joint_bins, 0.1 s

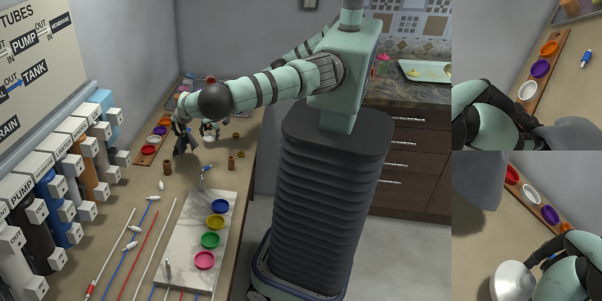R joints 53 2 -69 74 41 -93 104, 444 111 910, 0 -1 -100, 100 9 0, 33, tips 13 9 105, 13 70 106, 5 38 53. L joints 67 71 -89 105 62 -35 64, 488 246 987, -3 -11 -99, -95 31 0, 0, tips 12 -32 105, 20 -39 105, 2 -39 105. Torso joints 379. Base. Camera -149 1184 1727, 35 -73 -59, -90 -44 0

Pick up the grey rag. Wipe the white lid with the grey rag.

127 124 125 119 124 136 127 56 128 128 128 128 128 128 128 128 128 128 128 128 128 128 128 128 0 128 128 128 128 128 128 128 128 128 128 128 128 128
